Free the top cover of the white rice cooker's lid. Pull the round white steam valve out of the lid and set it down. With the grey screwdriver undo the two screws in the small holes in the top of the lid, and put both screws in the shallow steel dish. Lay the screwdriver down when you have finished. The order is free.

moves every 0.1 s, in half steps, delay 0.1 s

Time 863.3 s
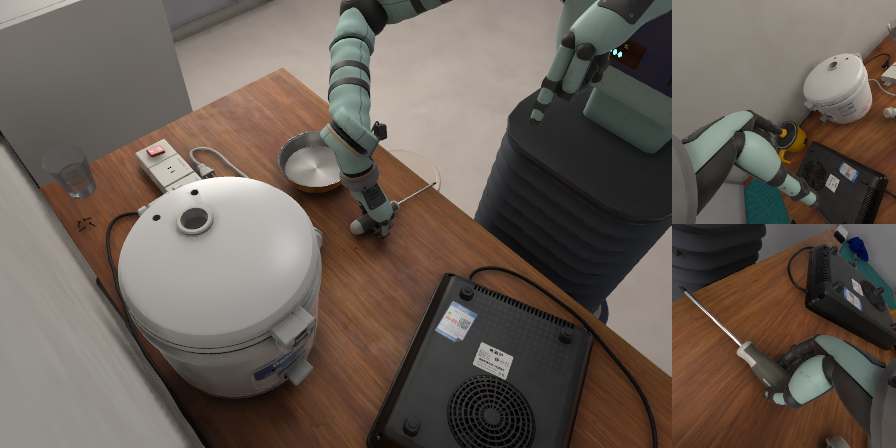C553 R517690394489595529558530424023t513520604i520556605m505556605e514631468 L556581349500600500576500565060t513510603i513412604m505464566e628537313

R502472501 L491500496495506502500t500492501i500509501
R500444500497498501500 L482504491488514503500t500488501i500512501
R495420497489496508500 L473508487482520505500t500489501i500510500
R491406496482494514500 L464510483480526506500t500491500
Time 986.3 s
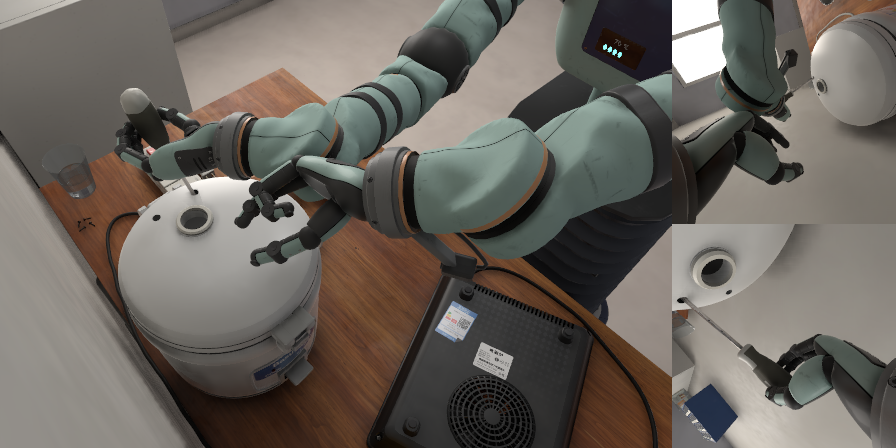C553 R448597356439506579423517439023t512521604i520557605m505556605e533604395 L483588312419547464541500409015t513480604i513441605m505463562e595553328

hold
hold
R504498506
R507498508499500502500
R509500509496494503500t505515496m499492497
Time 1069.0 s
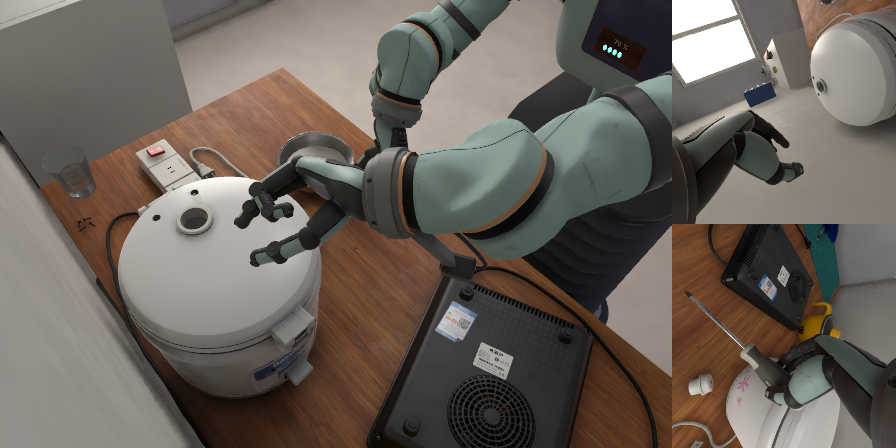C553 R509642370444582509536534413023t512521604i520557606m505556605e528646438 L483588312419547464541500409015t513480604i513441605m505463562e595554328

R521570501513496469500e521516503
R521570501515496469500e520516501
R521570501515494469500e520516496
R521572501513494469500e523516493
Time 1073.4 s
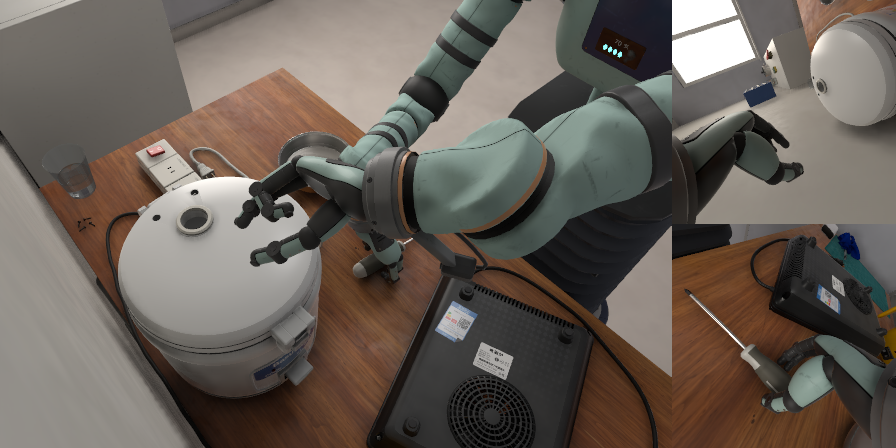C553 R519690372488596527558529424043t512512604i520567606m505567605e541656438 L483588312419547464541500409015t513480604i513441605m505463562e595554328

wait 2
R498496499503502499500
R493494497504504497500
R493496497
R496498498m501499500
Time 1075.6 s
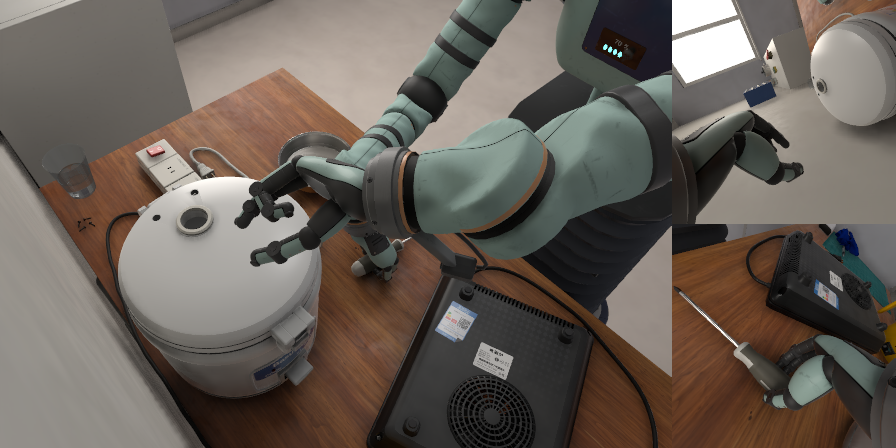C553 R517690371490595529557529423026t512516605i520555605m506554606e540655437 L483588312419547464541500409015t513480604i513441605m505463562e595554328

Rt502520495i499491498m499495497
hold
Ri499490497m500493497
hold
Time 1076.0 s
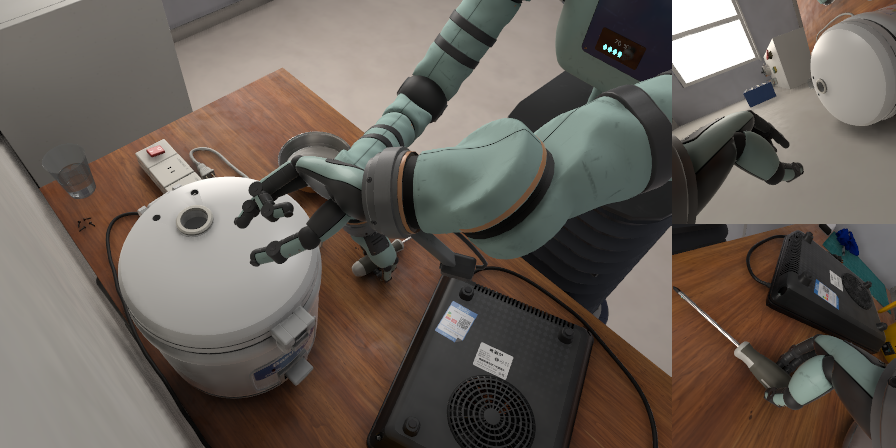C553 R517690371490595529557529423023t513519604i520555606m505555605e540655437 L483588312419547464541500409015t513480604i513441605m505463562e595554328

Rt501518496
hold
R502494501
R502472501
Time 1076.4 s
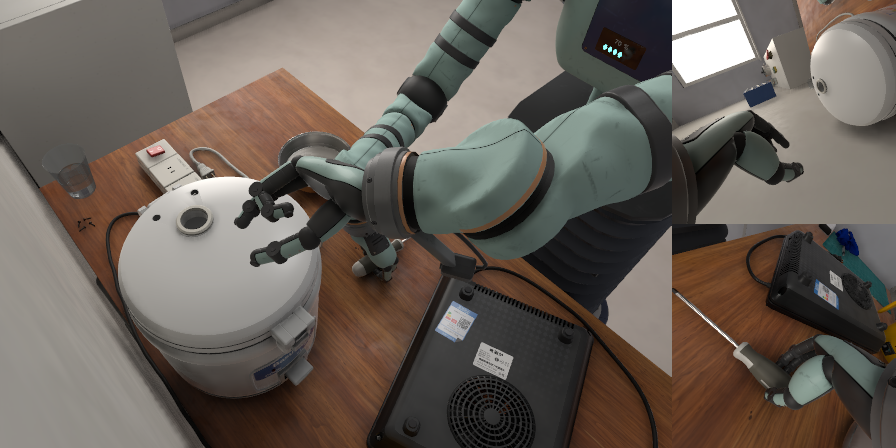C553 R517690371490595529557529423023t512518605i521554605m506554605e540655437 L483588312419547464541500409015t513480604i513441605m505463562e595554328

R499444502496500503500
R497420501491500509500e483490503
R495406502488498516500e480490504
R495410502482498523500
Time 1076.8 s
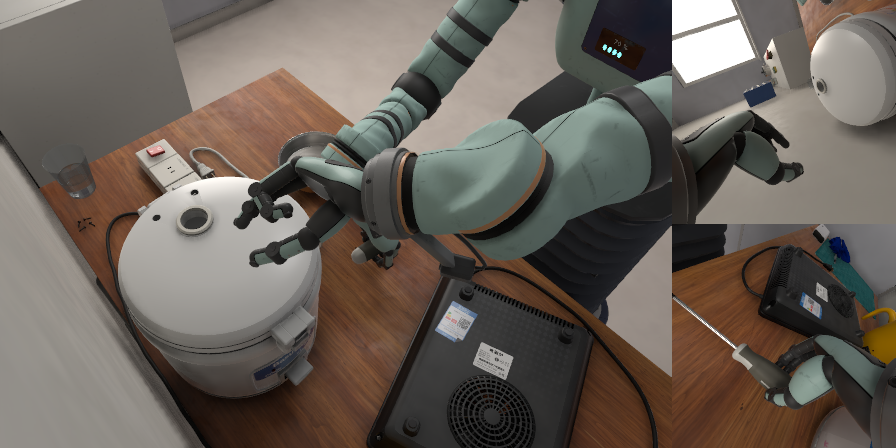C553 R516677371485596524556528422023t512519605i521554605m506555605e538654438 L483588312419547464541500409015t513480604i513441605m505463562e595554328

R492418503479498525500
R490422502476496526500t503518495i498490497
R488424501478496527500e495496502
R490424502479496525500e497496496
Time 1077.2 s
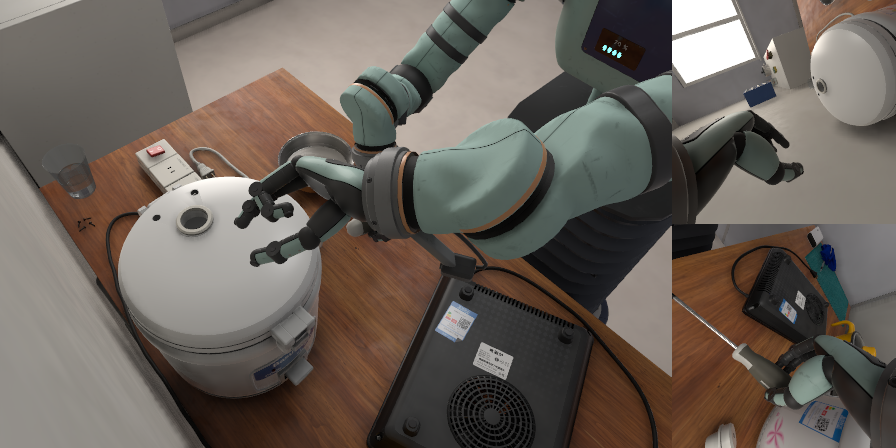C553 R513659371465594507552526419023t512519605i520554605m506555605e534652441 L483588312419547464541500409015t513480604i513441605m505463562e595554328

R491426500479496525500
R490426502478498527500
R490424502477498529500
R488424501478496527500e496494489
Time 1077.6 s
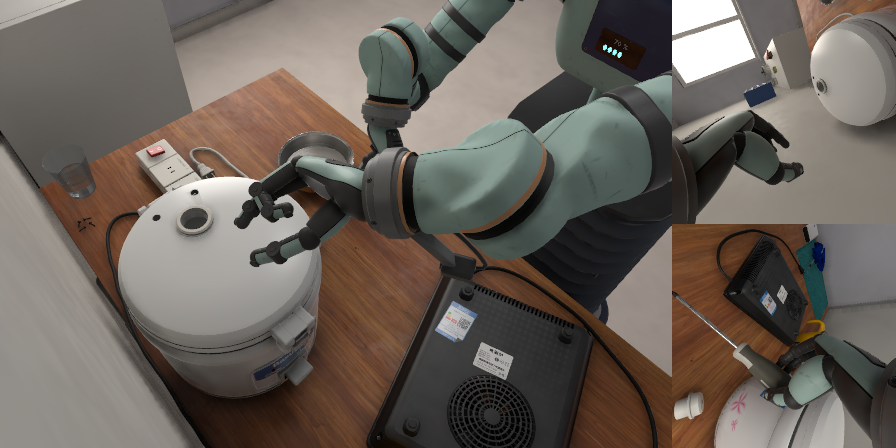C553 R510643370447584491549522416023t512519605i520554605m506555605e533651441 L483588312419547464541500409015t513480604i513441605m505463562e595554328

R485424499478496527500e498494486
R480420499476498526500e491490487
R476416499478498527500e485484486
R471414499478496527500e483482485
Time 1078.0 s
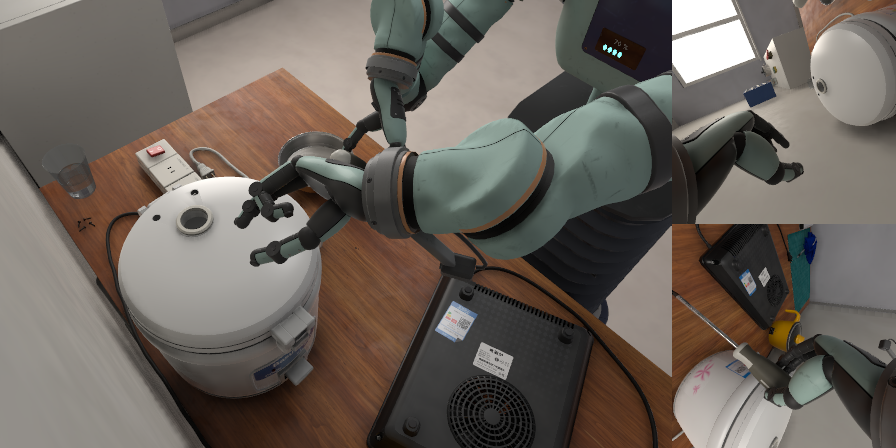C553 R505625370432569476547516413023t512519605i520554605m506555605e531649439 L483588312419547464541500409015t513480604i513441605m505463562e595554328

R470412499477496529500e483480485
R470412497477498529500e485480484
R470412497475498528500e485480484
R470412497476496526500e485480484
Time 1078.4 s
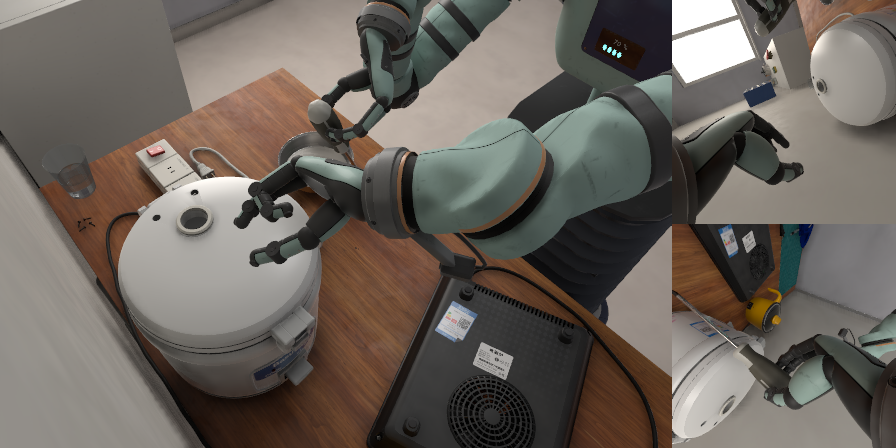C553 R497606368420548463547511412023t513519605i520554605m506555605e527644436 L483588312419547464541500409015t513480604i513441605m505463562e595554328

R466414497478496527500e487480485
R452424494478498527500
R436438494479498525500
R420462490484498519500
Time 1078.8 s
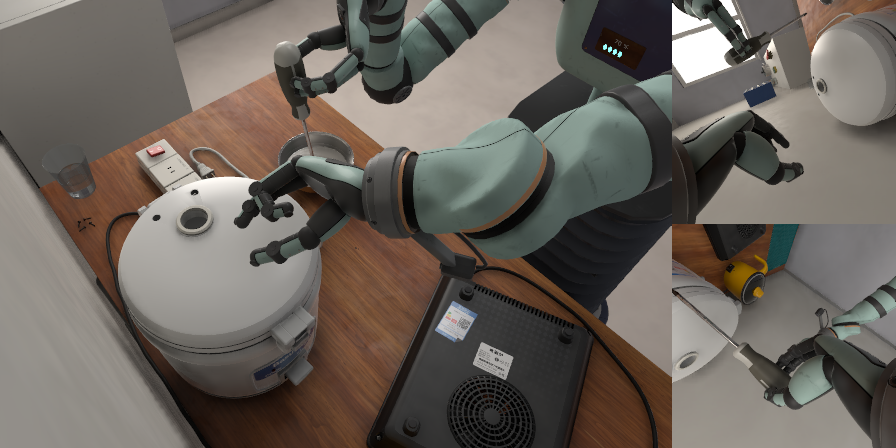C553 R487588367414524455547505412023t513519605i520554605m506554605e523639433 L483588312419547464541500409015t513480604i513441605m505463562e595554328

R406484488489500514500e493490497
R404498487490500511500e494492495
R413506487491500509500e493490497
R429516490495500506500e496494498
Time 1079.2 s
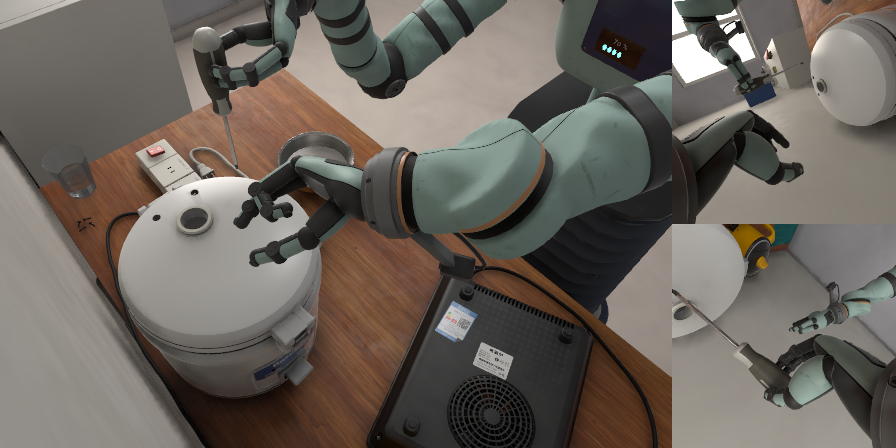C553 R466584364413512452548502412023t513519605i520554605m506554605e521636432 L483588312419547464541500409015t513480604i513441605m505463562e595554328

R447522494497500505500e501498498
R467524495
R481522498i498489496m499494498
R492512498
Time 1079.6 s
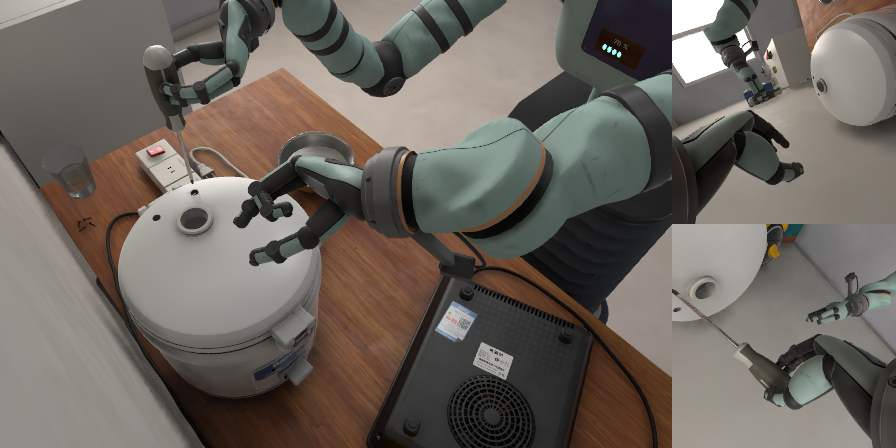C553 R454589363413508452548502412023t513519605i520554605m506554605e520635432 L483588312419547464541500409015t513480604i513441605m505463562e595554328

hold
hold
hold
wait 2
R505496498
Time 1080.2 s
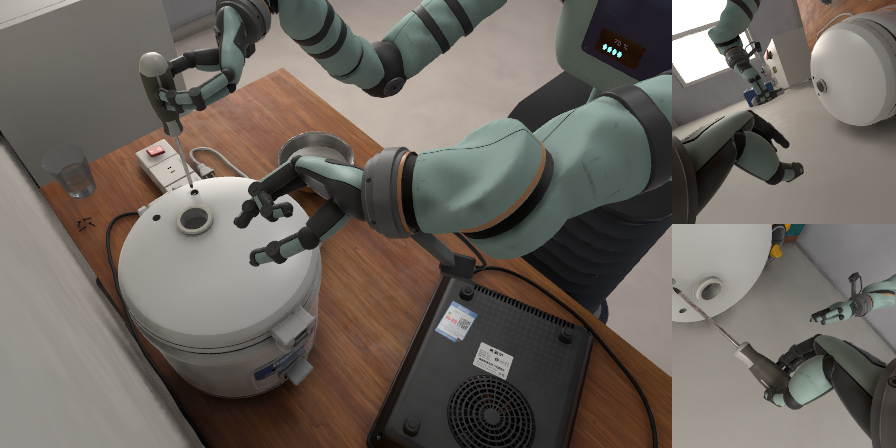C553 R453590362412508452548502412023t513519605i520554605m505554605e520635433 L483588312419547464541500409015t513480604i513441605m505463562e595554328

hold
R504496500
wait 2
R504502502
R506506501
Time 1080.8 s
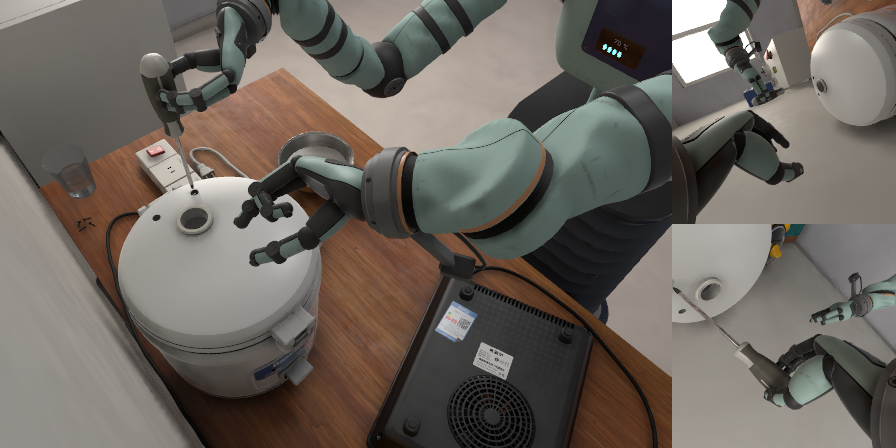C553 R454590362412508452548502412023t513519605i520554605m505554605e520636433 L483588312419547464541500409015t513480604i513441605m505463562e595554328

R506508501
R504506500
R503502499
hold
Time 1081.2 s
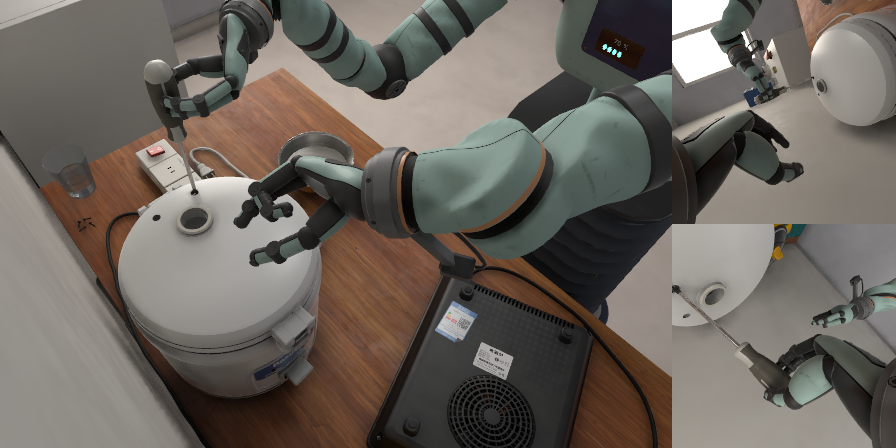C553 R454593362412508452548502412023t513519605i520554605m505554605e521637433 L483588312419547464541500409015t513480604i513441605m505463562e595554328

hold
R504496502
hold
hold
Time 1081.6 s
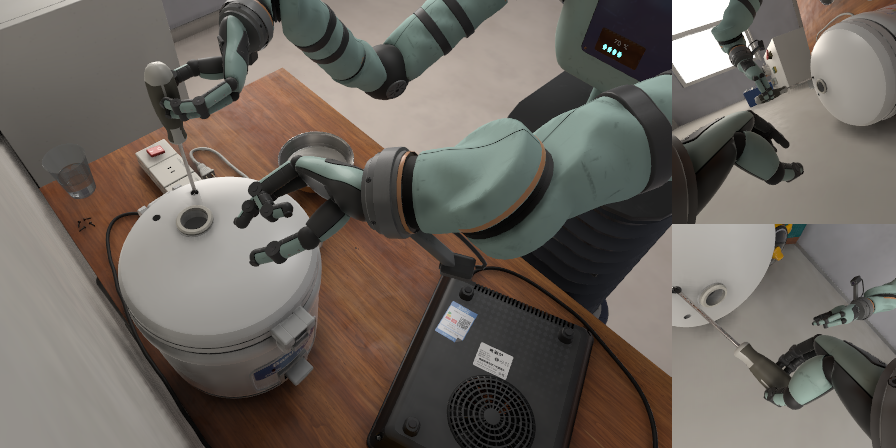C553 R454593362412508452548502412023t513519605i520554605m505554605e521637433 L483588312419547464541500409015t513480604i513441605m505463562e595554328

hold
hold
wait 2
R504498500
hold
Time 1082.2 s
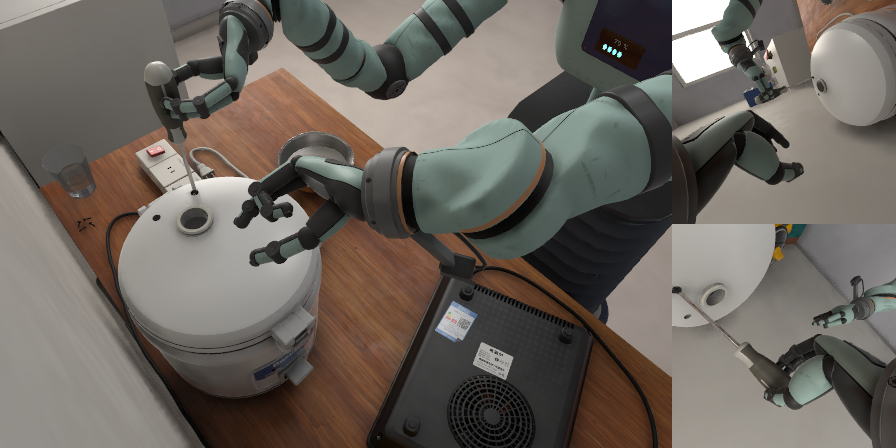C553 R454593362412508452548502412023t513519605i520554605m505554605e521637433 L483588312419547464541500409015t513480604i513441605m505463562e595554328

Rt501518496
hold
R502498501
hold
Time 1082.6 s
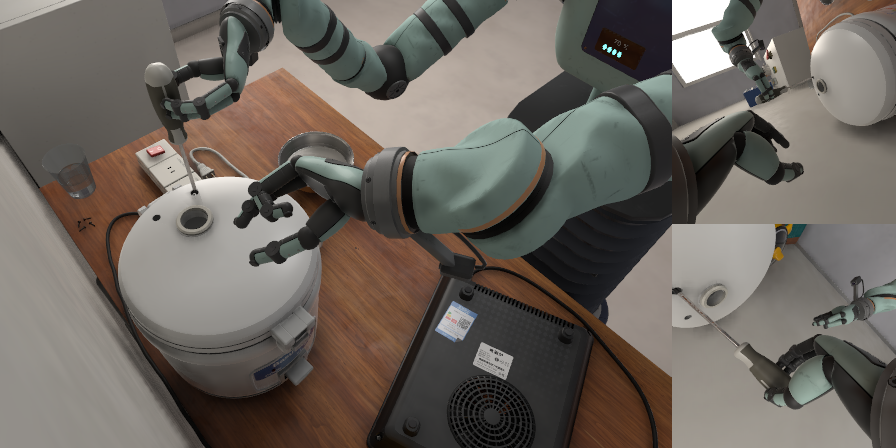C553 R454593362413508452548502412023t512518605i520554605m505554605e521638434 L483588312419547464541500409015t513480604i513441605m505463562e595554328

R504496500
Rt501518495m500495499
hold
hold
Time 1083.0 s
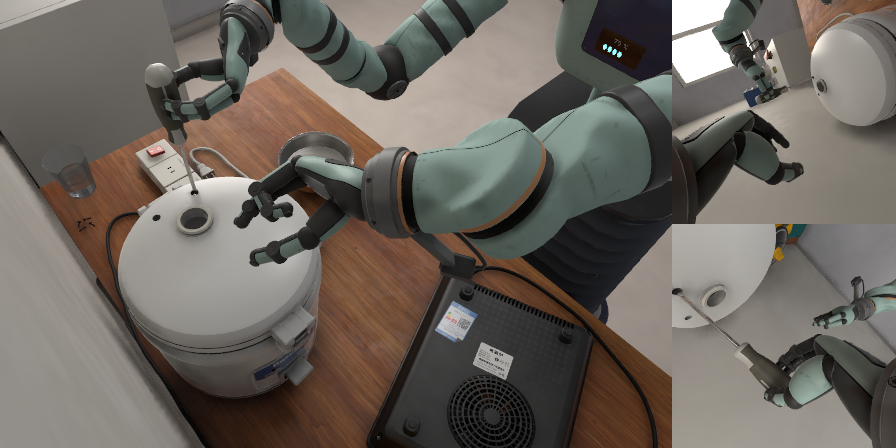C553 R454594362412508452548502412023t512519605i520554605m505555605e522638434 L483588312419547464541500409015t513480604i513441605m505463562e595554328

hold
hold
R502498501
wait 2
R504498500
hold
R502500501
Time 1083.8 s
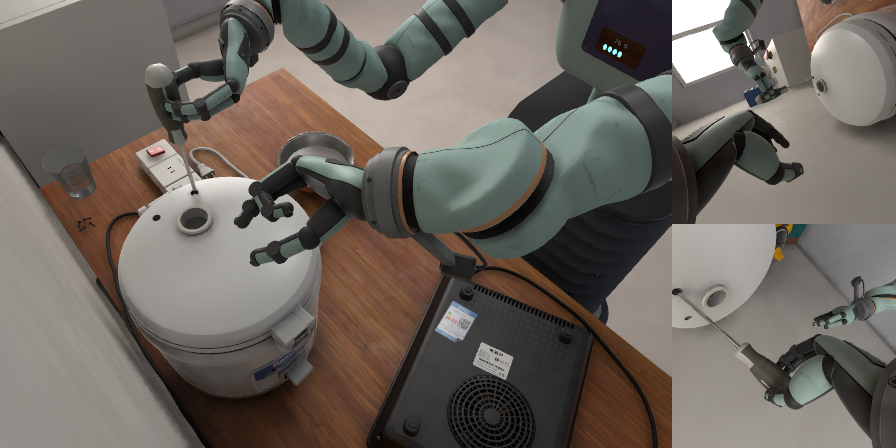C553 R454594362412508452548502412023t512519605i520554605m505555606e522638434 L483588312419547464541500409015t513480604i513441605m505463562e595554328

hold
R502498501500500500500
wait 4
R502498501500504500500
R503500499500516500500
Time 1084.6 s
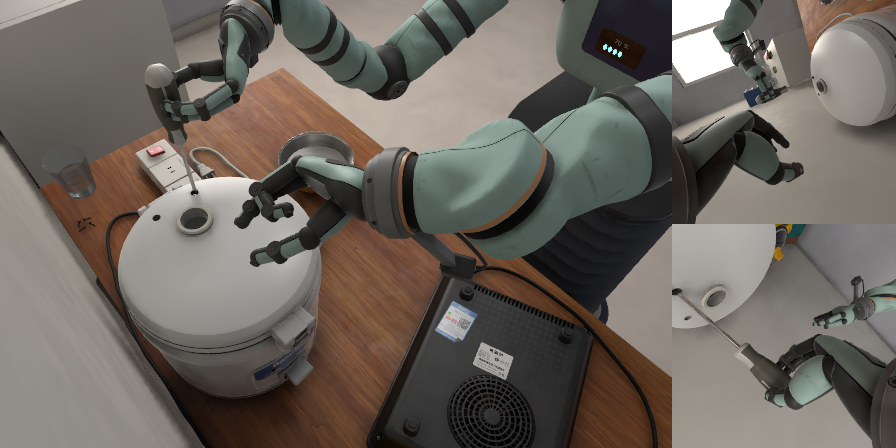C553 R454594362413508452548502412023t511519605i520554605m505555606e522638434 L483588312419547464541500409015t513480604i513441605m505463562e595554328

R504500495501526498500
R505498494501532498500t503518496m500494498
R503498493502534501500
R503498495502532501500
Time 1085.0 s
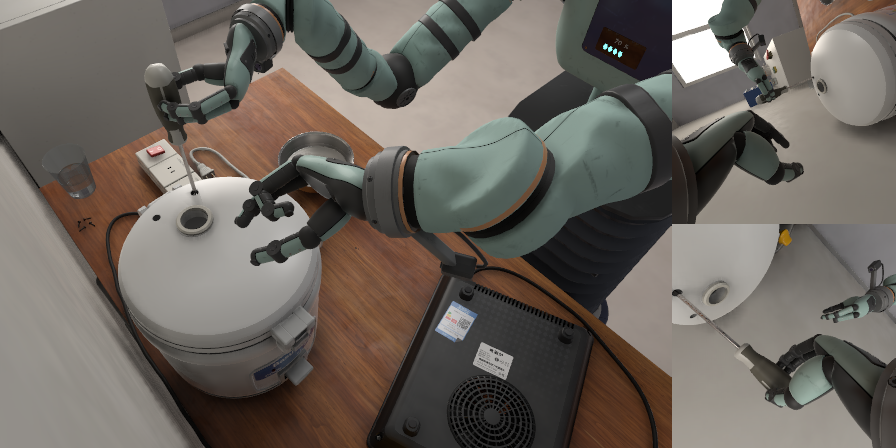C553 R454594362406509468532501405023t511519605i520554605m505555606e525640429 L483588312419547464541500409015t513480604i513441605m505463562e595554328

R504498495500534500500
R504498495500534500500
R503498495500534500500
R503500495500534500500
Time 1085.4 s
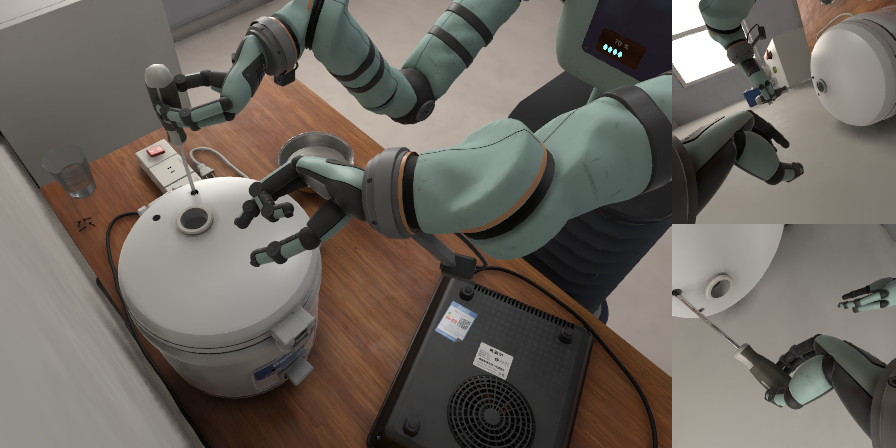C553 R454594362401509492508502400023t511519605i520554605m505554606e531640420 L483588312419547464541500409015t513480604i513441605m505463562e595554328

R504498495500534500500t504518495
R502498496500534500500
R502500496502530501500
R504500497502518501500
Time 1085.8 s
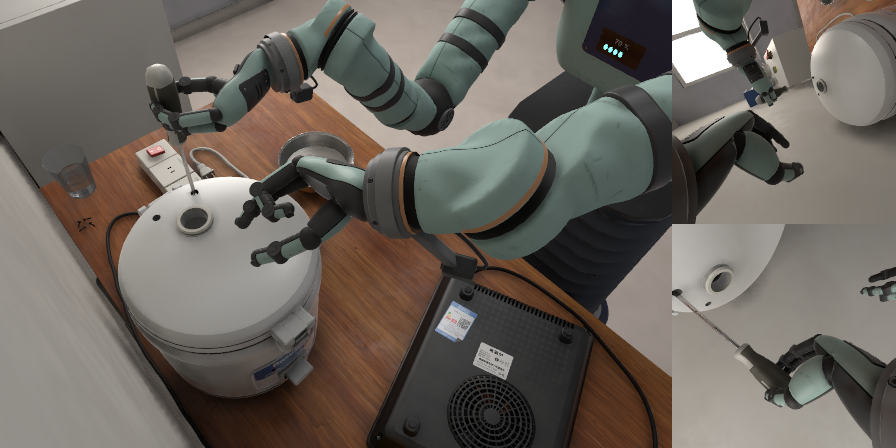C553 R453594361402509517483501401023t511519605i520554605m505554606e537638412 L483588312419547464541500409015t513480604i513441605m505463562e595554328

hold
hold
hold
R502498501
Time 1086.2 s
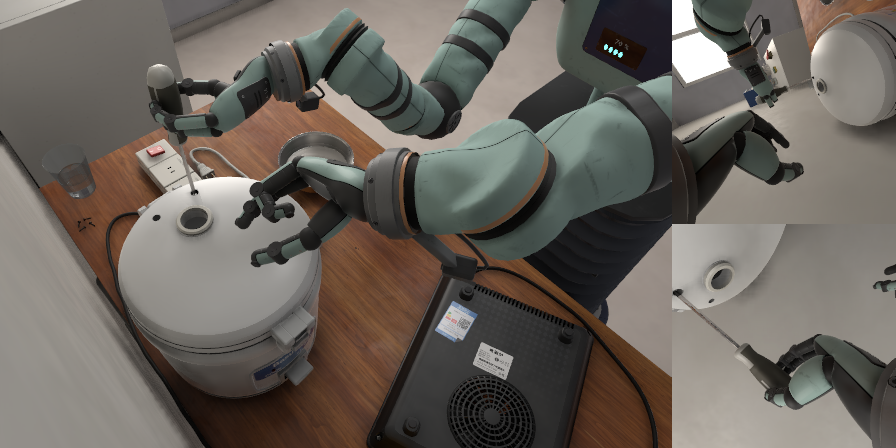C553 R454594361403508525475502403023t512519605i520554605m505554606e539637409 L483588312419547464541500409015t513480604i513441605m505463562e595554328

R502496501e488498507
Re483498512
R502494501
R502490501e486494506
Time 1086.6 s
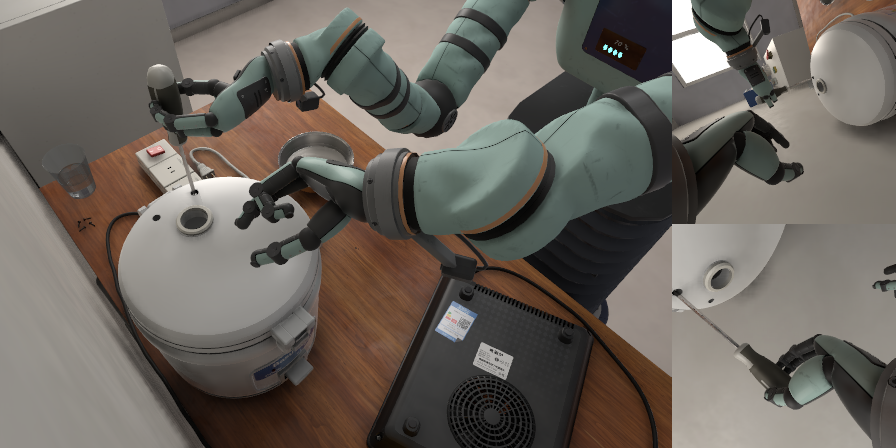C553 R454594361403508525475502403023t512519605i520554605m505554606e537637411 L483588312419547464541500409015t513480604i513441605m505463562e595554328

R502490501e481494511
R504490502e484494510
R504490502e488494507
hold
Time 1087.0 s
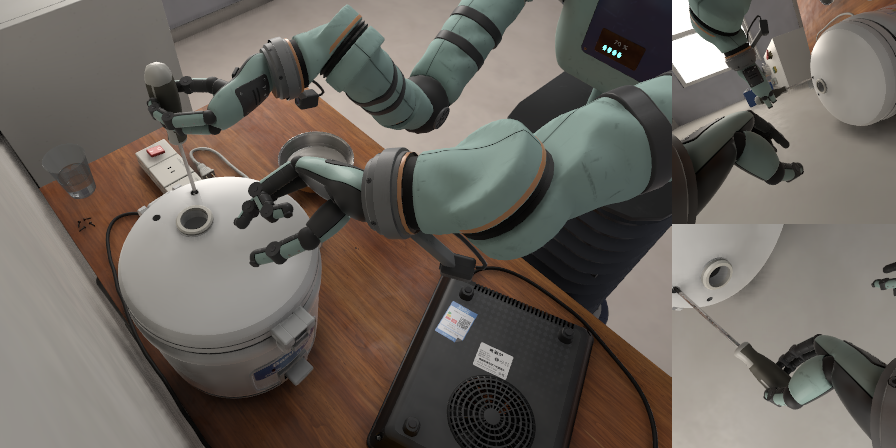C553 R454593361404508525475502403023t513519605i520554605m505554606e534636412 L483588312419547464541500409015t513480604i513441605m505463562e595554328

hold
hold
R502494501
Re487496509
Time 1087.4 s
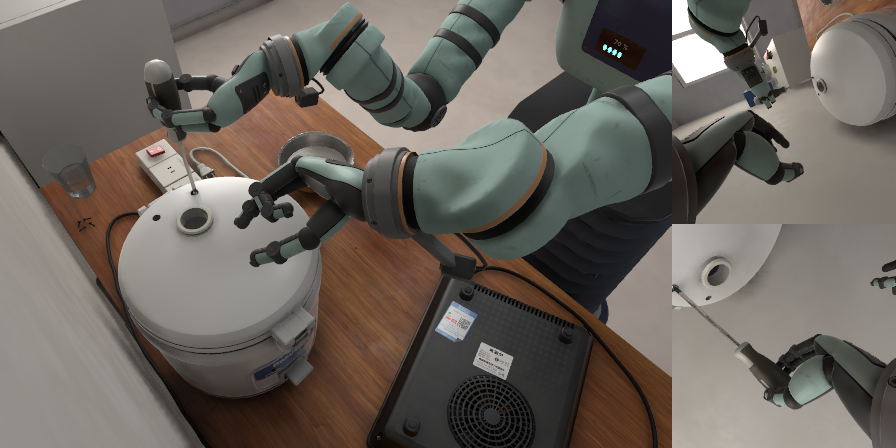C553 R454592361403508525475502403023t513519605i520554605m505554606e534636413 L483588312419547464541500409015t513480604i513441605m505463562e595554328

R502492501
R501490503e484494510
R503488504e483492512
R504488502e485492508
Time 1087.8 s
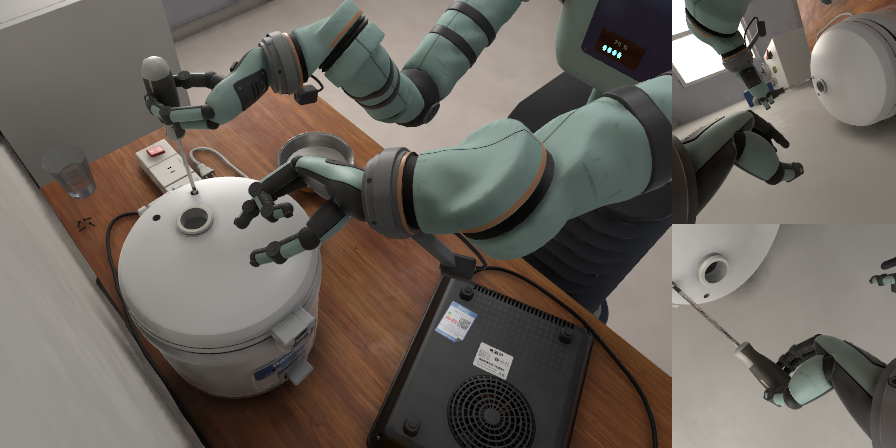C553 R453591361403508525475502403023t513519605i520554605m505554606e531635414 L483588312419547464541500409015t513480604i513441605m505463562e595554328

R502486501e486490506
R502486501e486490506
R504484502e486488506
R504484502e486488506
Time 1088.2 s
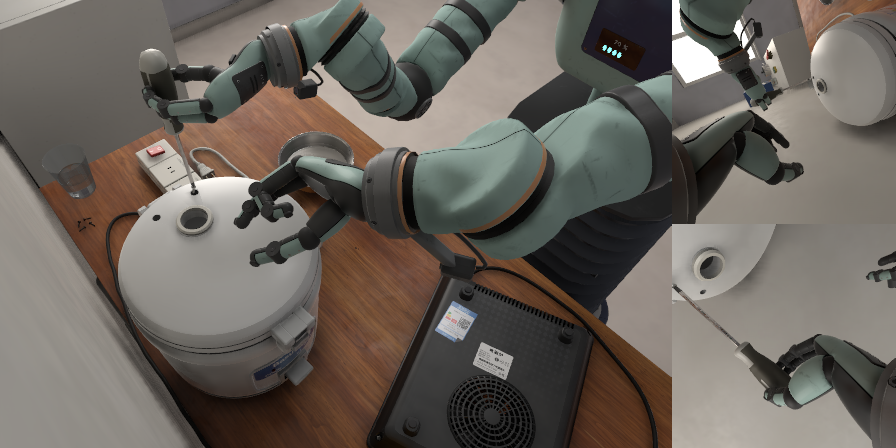C553 R453589361404508525475502403023t513519605i520554605m505554606e528634416 L483588312419547464541500409015t513480604i513441605m505463562e595554328

R502484501e486488506
R502486501e487488505
R504490502e492492503
hold
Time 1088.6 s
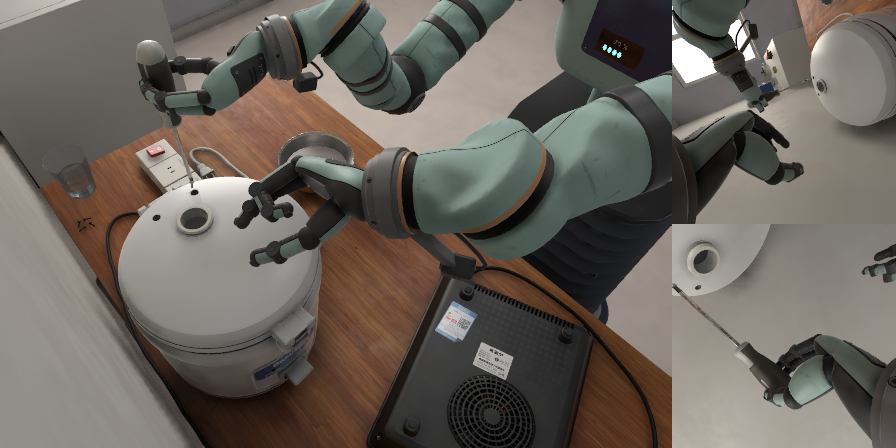C553 R453586361404508525475502403023t513519605i520554605m505554606e525631417 L483588312419547464541500409015t513480604i513441605m505463562e595554328

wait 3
Rt501518495
R502496501
hold
hold
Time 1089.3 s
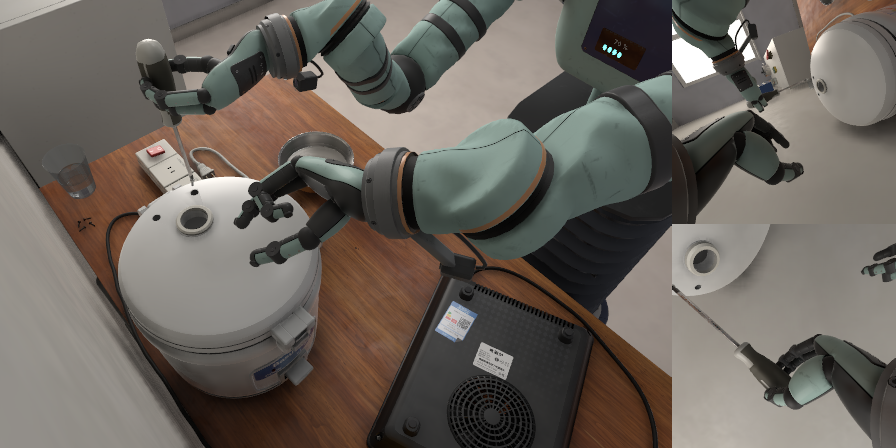C553 R453586361403508525475502403023t512519605i520554605m505554606e525631418 L483588312419547464541500409015t513480604i513441605m505463562e595554328

hold
R526490506501500498500
R551486509500498496500e507506495
R573486511502498492500e509508495
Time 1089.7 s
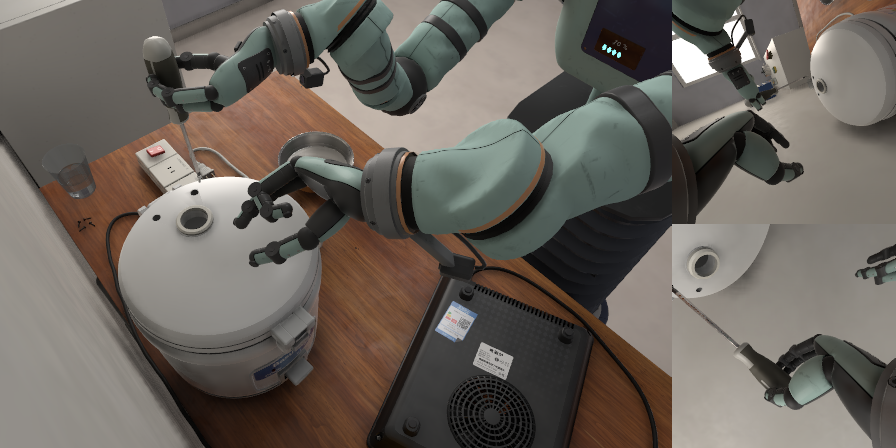C553 R457585362403509524476503403023t512519605i520554605m505554606e526631417 L483588312419547464541500409015t513480604i513441605m505463562e595554328

R589488514503498488500e511504492
R595490515504496487500e508500493
R595494515505496485500e507498490
R593502514506496483500e513498482
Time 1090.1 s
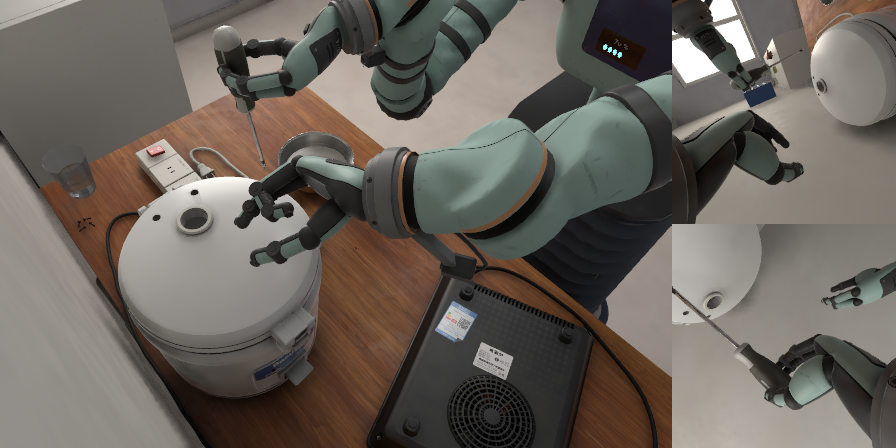C553 R476584365404517522479507402023t512519605i520554605m505554606e528633416 L483588312419547464541500409015t513480604i513441605m505463562e595554328

R589512514507496481500e520502476
R570534512510494476500e527512482
R549556508511492468500e543524481
R535568506510492465500e555530482
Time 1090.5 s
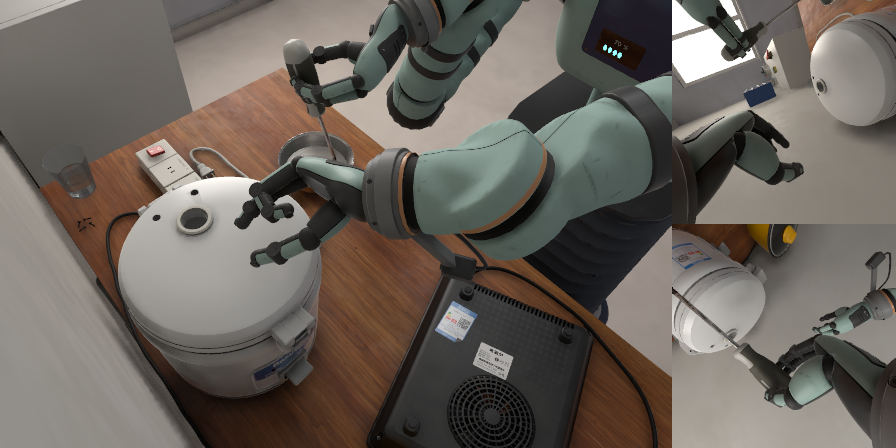C553 R492591367407531518486516402023t512519605i520554605m505554606e532635412 L483588312419547464541500409015t513480604i513441605m505463562e595554328

R529576505512492466500e555532487
R524578505512492466500e538530500
R522578504511492468500e521526512
R520574505511492468500e514524518
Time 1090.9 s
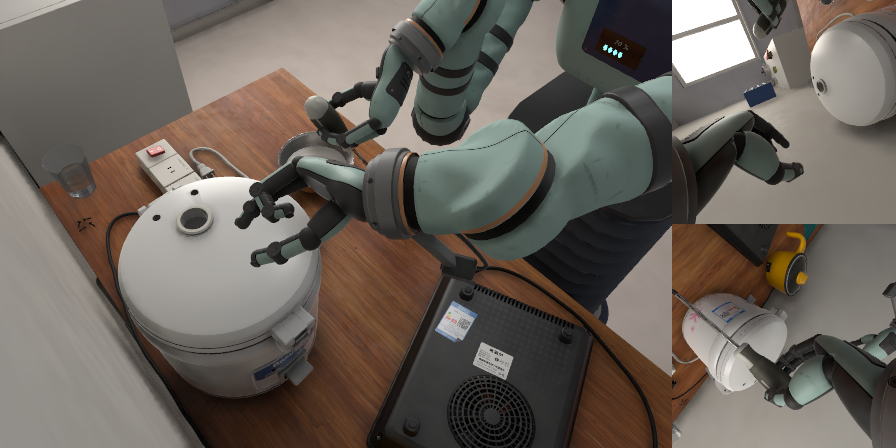C553 R499609368416553516498526404023t512519605i520554605m505554606e543642411 L483588312419547464541500409015t513480604i513441605m505463562e595554328

R520576505510490465500e510522520
R522576504510490465500e507522523
R522574504511492468500t503518496e504520524
R521572503511492468500e504518524
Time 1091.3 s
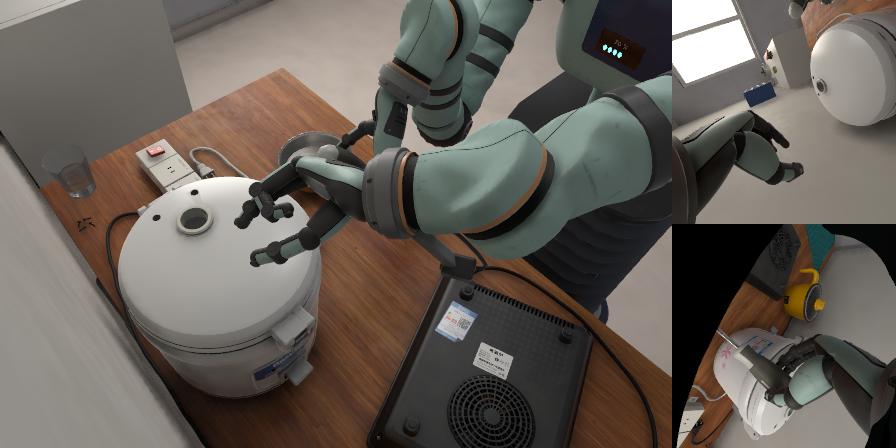C553 R503628369431571516513533407023t512519605i520554605m505554606e546648415 L483588312419547464541500409015t513480604i513441605m505463562e595554328

R521570503509490467500e499516524
R520568505509490467500e491514529
R520568505511490468500e481510535
R520568505512490466500e471506542
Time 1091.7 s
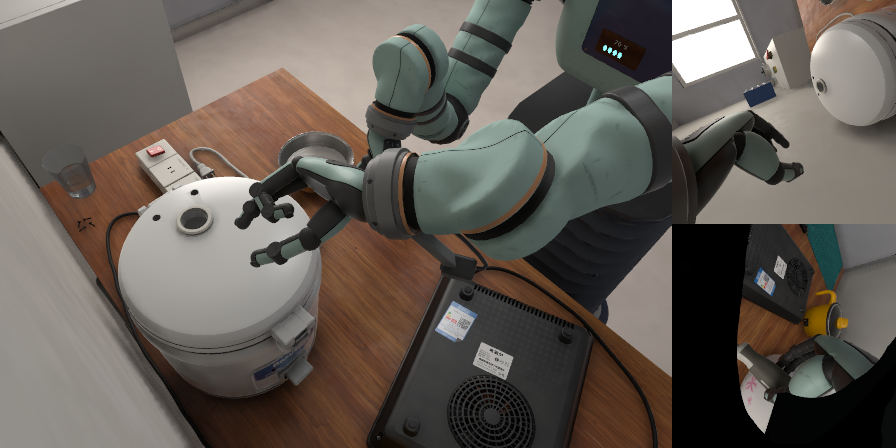C553 R508645370449584518528536411023t512519605i520554605m505554606e547652421 L483588312419547464541500409015t513480604i513441605m505463562e595554328

R520568505512490466500e468502542
R518568504509490467500e472500540
R518568504509490467500e477500533
R519570502509490467500e480498528
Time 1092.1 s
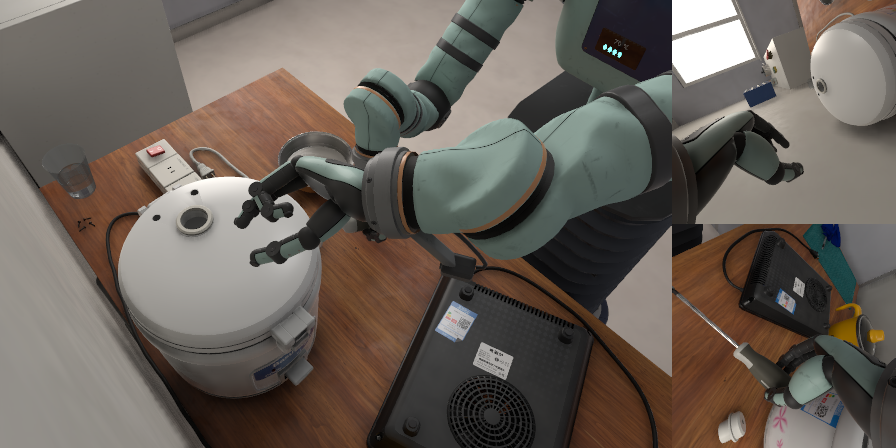C553 R513662371470593523543535417023t512519605i520554605m505554606e541653431 L483588312419547464541500409015t513480604i513441605m505463562e595554328

R519572502509492469500e482498523
R514572502507494477500e495502515
R511570501503496484500e509508504
R506556501502498492500e509506504
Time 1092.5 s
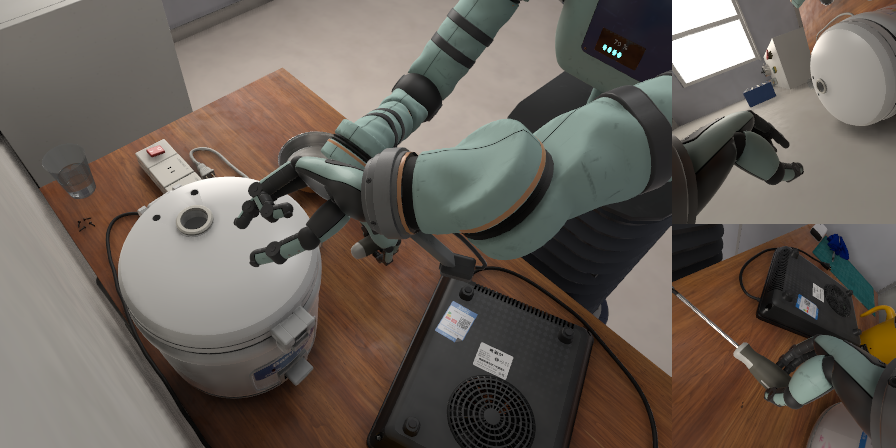C553 R517679371489595529555530422023t512519605i520554605m505554606e538653436 L483588312419547464541500409015t513480604i513441605m505463562e595554328

R504538502e498502508
R502526501e499502506
R502518501
R502508501
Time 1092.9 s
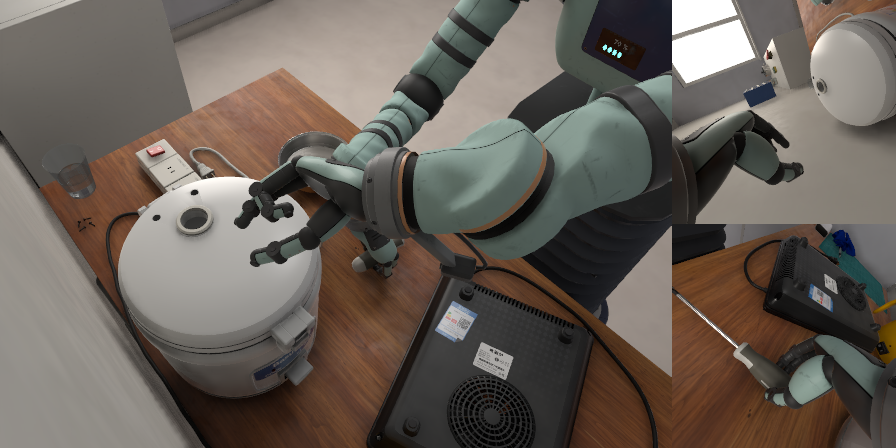C553 R517688371491595529556529422023t512519605i520554605m505554606e539654437 L483588312419547464541500409015t513480604i513441605m505463562e595554328

hold
hold
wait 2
R502500501t502512497i499493498m500496498
R502504501t500503500i500498500m500499500
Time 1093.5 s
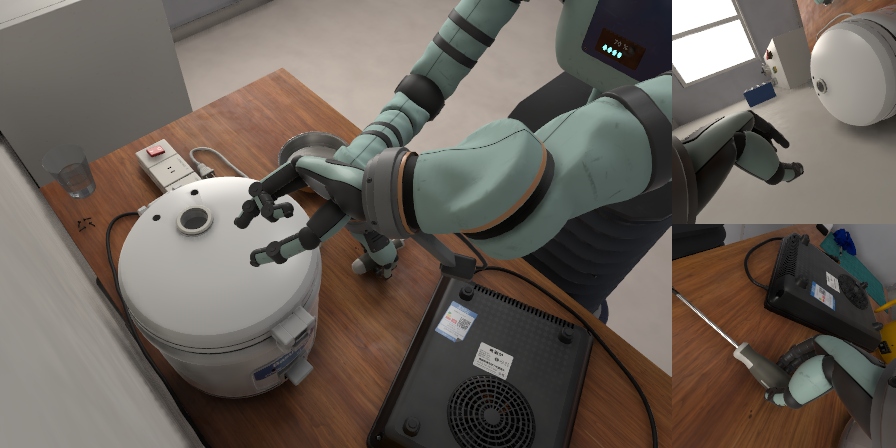C553 R517689371491595529556529422023t512519605i520554605m505554606e539655438 L483588312419547464541500409015t513480604i513441605m505463562e595554328

Rt500499500i500501500m500501500
Rt500499500i500501500m500502500
Rt500499500i500502500m500502500
Rt500498500i500502500m500503500
